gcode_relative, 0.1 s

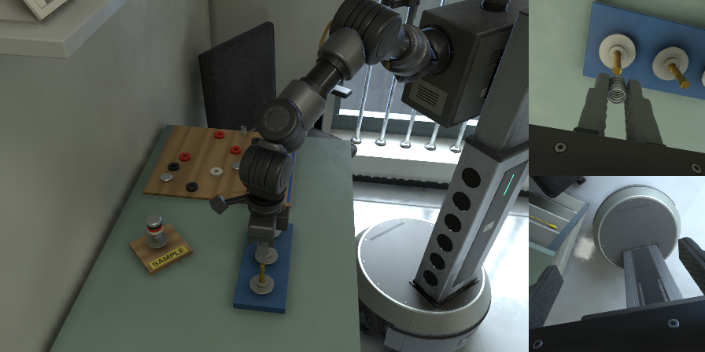R 312 55 1075, 0 0 -100, 0 -100 0, 110. L -134 814 921, 0 0 -100, 77 -63 0, 16. Base. Camera -642 1152 1616, 64 -42 -64, -53 -85 2

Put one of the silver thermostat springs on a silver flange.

T2 G91 G1 X0.0 Y0.1 Z-3.0 A0.0 B0.0 C0.0 S11.9
